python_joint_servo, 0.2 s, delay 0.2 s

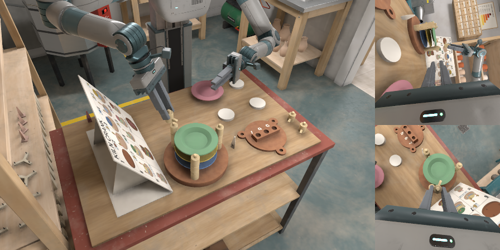R joints 98 58 -97 90 -81 69 -13, 700 -372 1041, 27 26 -93, 69 -73 0, 26. L joints 29 28 -54 115 53 -20 78, 558 -103 967, 41 -91 -5, 2 -5 100, 15. Torso joints 733. Base. Camera 1323 -612 1640, -64 32 -70, 45 89 -1
right.servo_j([1.713, 1.012, -1.689, 1.568, -1.414, 1.203, -0.223])
right.gripper.move(0.026)
left.servo_j([0.498, 0.481, -0.946, 2.001, 0.920, -0.341, 1.359])
left.gripper.move(0.015)
torso.move(0.733)
base.move(0.000, 0.000, 0.000)

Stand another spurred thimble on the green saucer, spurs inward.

right.servo_j([1.695, 1.009, -1.692, 1.572, -1.423, 1.185, -0.227])
right.gripper.move(0.017)
